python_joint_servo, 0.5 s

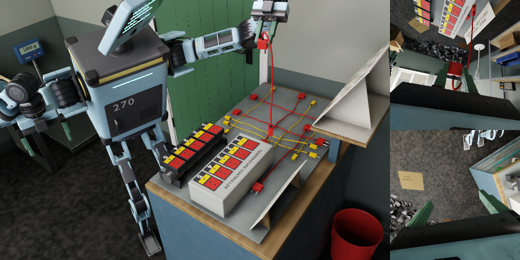R joints 138 77 -80 124 -63 115 -126, 321 -367 310, 0 0 -100, 0 100 0, 110. L joints 125 53 -47 74 109 -104 -23, 518 345 494, 37 -60 -71, 85 52 0, 31. Torso joints 449. Base. Camera 1303 -342 936, -71 36 -60, 52 85 -11
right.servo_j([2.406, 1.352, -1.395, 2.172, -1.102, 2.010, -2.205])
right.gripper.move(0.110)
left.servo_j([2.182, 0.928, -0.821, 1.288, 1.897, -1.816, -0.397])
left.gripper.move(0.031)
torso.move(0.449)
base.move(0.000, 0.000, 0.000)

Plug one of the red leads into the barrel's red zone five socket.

left.gripper.move(0.018)
